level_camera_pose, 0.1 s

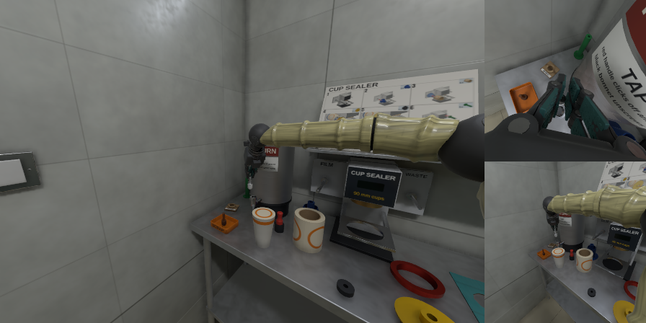R 35 218 740, -14 79 60, 98 1 21, 11. Base. Camera 477, 0 22 98, 100 0 0
R509554435486579560598501521011 B500500500

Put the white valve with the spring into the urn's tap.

R512556430488579560598500520007
